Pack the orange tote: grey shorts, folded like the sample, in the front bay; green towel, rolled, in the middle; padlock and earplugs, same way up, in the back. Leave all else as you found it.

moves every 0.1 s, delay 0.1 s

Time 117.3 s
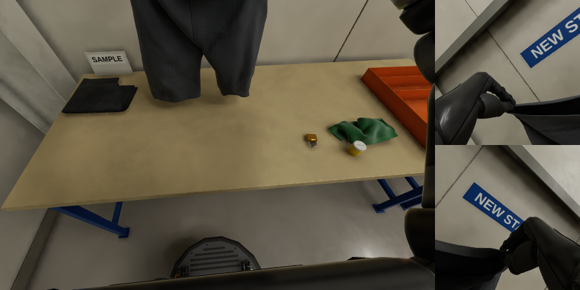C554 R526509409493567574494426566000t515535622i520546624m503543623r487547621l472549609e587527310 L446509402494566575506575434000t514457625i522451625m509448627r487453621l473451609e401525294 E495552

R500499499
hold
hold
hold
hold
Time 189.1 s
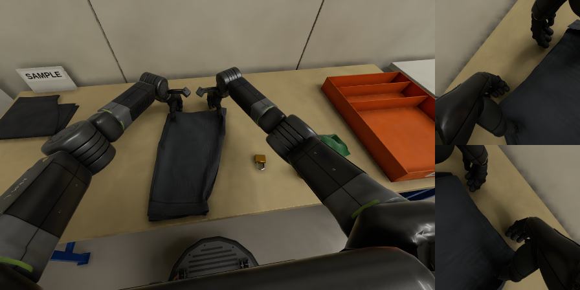C554 R498641400505599490458511590065t515507624i521587625m504588625r488588622l472590609e546586315 L456641395498599489485489402066t515493624i521413625m504412625r488412622l472411609e429578302 E492552

R501503498 L501502498
R501503498 L500503498
R501504498 L500504498
R501504498i500501500m501500500
Li501499500
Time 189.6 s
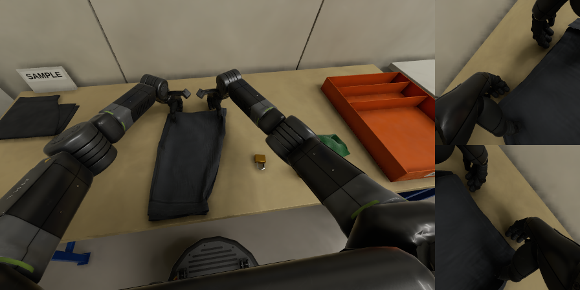C554 R498643400504600491458510590065t515507624i521587625m503588625r488588622l472590609e546586315 L456643396499599490485490402066t515493624i521413625m504413625r488412622l472411609e430578303 E492552

R501505498 Lm499500501
Rm500500501
Rm500500501
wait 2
Rt500506500i500495500m500495500r500495500l500495500 Lt500494500i500505500m500505500r500505500l500504500
hold
Rt500506500i500495500r500495500l500495500 Li500505500r500505500l500503500
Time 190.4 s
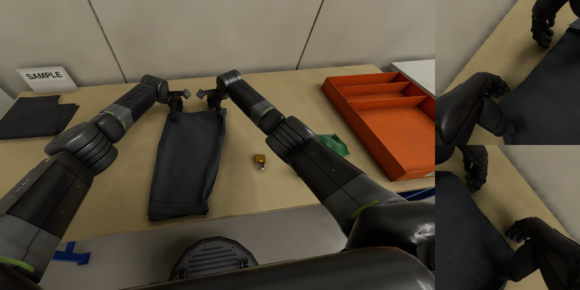C554 R498643401504600492458509590062t515509624i521585625m504586625r488586622l472586609e546587315 L456643396499600490485490402062t515491624i521414625m504414625r488414622l472413610e430578303 E492552

R502504497t500505500i500494500m500495500r500495500l500496500 Lt500495500i500506500m500505500r500505500l500504500
Rt500504500m500495500r500495500l500495500 Lt500496500m500505500r500505500l500505500
Rt500504500m500495500r500495500l500495500 Lt500496500m500505500r500505500
Rt500504500m500495500r500495500l500495500 Lt500496500m500505500r500505500l500504500
Rm500495500r500495500l500495500 Lt500496500i500506500m500505500r500505500l500504500
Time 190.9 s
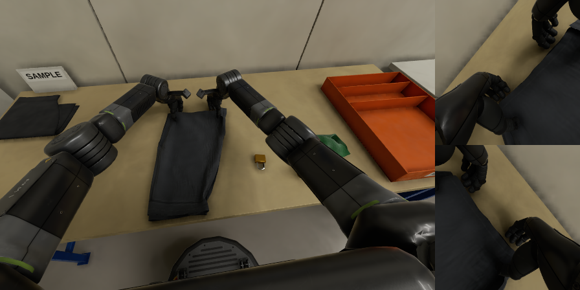C554 R498643400504600492458509590051t515515624i521584625m504578625r488578622l472579609e546586315 L456643396499600490485490402051t515485624i521416625m504422625r488422622l472420609e430578303 E492552

Rt500504500m500496500r500495500l500495500 Lt500496500m500505500r500505500l500504500
Ri500499500m500496500r500495500l500495500 L500503496499500501500t500496500m500505500r500505500l500504500
Rt500504500m500496500r500495500l500495500 Lt500496500i500505500m500505500r500505500l500504500
Rt500504500m500496500r500495500l500495500 Lt500496500i500505500m500505500r500505500l500504500
Rt500504500m500496500r500495500l500495500 L499504497t500496500i500505500m500505500r500505500l500504500
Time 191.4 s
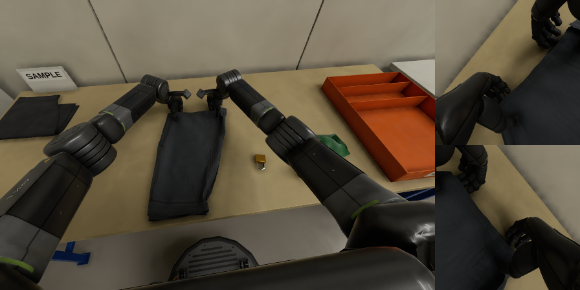C554 R498643400504600492458509590043t515520624i521585625m504571625r488570622l472571609e546586315 L456643396499600491485490402041t515480624i521419625m504430625r488430622l473426609e430579302 E492552

Rt500504500m500496500r500495500l501495500 Lt500496500i500505500m500505500r500505500l500505500
Rt500504500m500496500r500495500l501494500 Lt500496500m500505500r500505500l500505500
Rt500504500i500499500m500496500r500495500l500495500 Lt500495500m500505500r500505500l500505500
Rt500504500m500495500r500495500l500495500 Lt500495500i500505500m500505500r500505500l500505500
Rt500504500m500495500r500495500l500495500 Lt500495500m500505500r500505500l500505500
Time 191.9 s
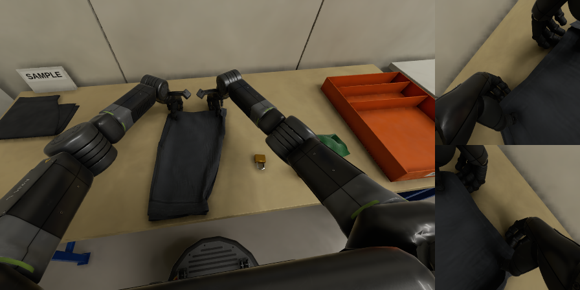C554 R498643400504600491458509590035t515525624i521585625m504566625r488563622l472563609e546586315 L456643396499600491485491402032t515475625i521420625m504437625r488437622l473433609e430579303 E492552

R501504497t500504500i500499501m500495500r500495500l500495500 Lt500495500m500505500r500505500l500506500
Rt500505500m500495500r500495500l500495500 Lt500494500i500505501m500506500r500505500l500506500
Rt500505500m500495500r500495500l500495500 Lt500494499i500505500m500506499r500505500l500506500
R502505497t500505500m500495500r500495500l500494500 Lt500493499m500507499r500506500l500506500
Rt500505500m500495500r500494500l500494500 L500505496t500494499i500506499m500507499r500506500l500506500
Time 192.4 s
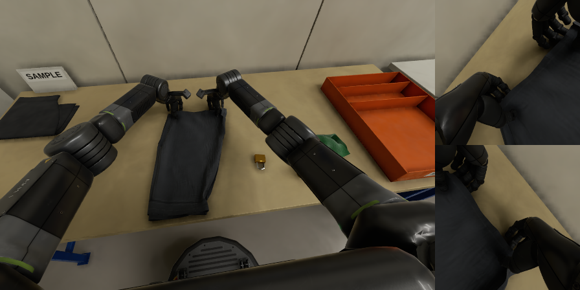C554 R498643401504600492458509590026t515530625i521585625m504558626r488555622l472556609e545586315 L456643396499600491485491402022t515470625i521423626m504443626r488445622l473442610e430578303 E492552

Rt500506500m500495500r500494500l500494500 Li500505500r500506500l500506500
Rt500506500m500494500r500494500 Lt500495500m500506499r500506499l500506500
R501504497t500507499m500494499 L499504497t500494500i500504500m500507499l500505500
Rt500508499m500493499 Li500505500
Rt499508499i501500500m500494499r500498499 Lt500497499i500505500r500501500
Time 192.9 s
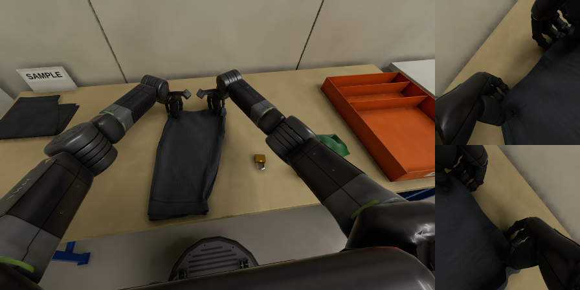C554 R498643400504600491458509590018t516535625i521585625m504552626r487548622l472549609e546586315 L456643396499600491485490402015t515467625i521427625m503448627r488453621l472450610e430579303 E492552

Rt499505499m500497499r500501500l500502500 Li500505500m501503498
Rt501517494i500492500m500495497r500513499l501514500 Li500505500
Rt502530487i500484499m501491495 Li500506500
Rt504538480i499478497m501488493 Li500506500
Rt503533482r500503500l500503500 L499503497i500506500
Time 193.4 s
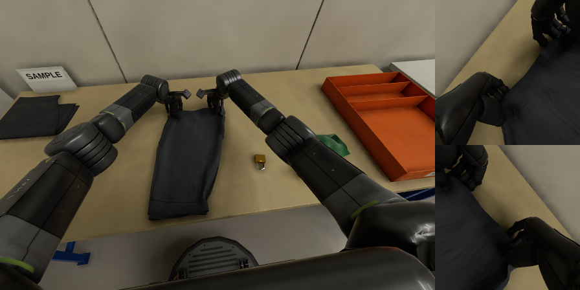C554 R498643400504600491458510590005t518544623i521576625m504552627r487559621l473561610e545586315 L456643396499600490485490402012t515467625i521433626m504449627r488453622l473451610e430578303 E492552

Rt501529484i500490498m501484493r500499500l500499500 Li500506500
Rt499520489m502485493 Li500506500
R502503499t498517490 L499504497i500507500
Rt498518490i500489498r500498500l500498500 Li500507500
Li500508499
